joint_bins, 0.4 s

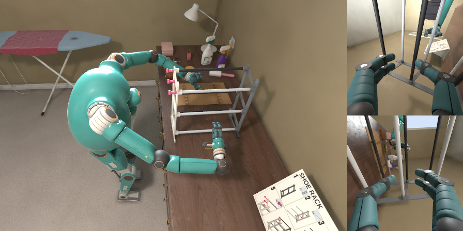R joints 58 31 4 44 119 -95 -84, 596 -183 229, 6 99 8, 0 -8 100, 42, tips 0 -30 146, 12 29 147, -12 29 147. L joints 65 59 -76 64 -145 -77 -123, 571 197 253, 21 -89 42, 2 -42 -91, 42, tips 0 30 145, 12 -29 146, -12 -29 147. Torso joints 472. Base. Camera 270 -914 1105, 9 69 -72, 100 -8 4

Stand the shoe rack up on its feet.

done
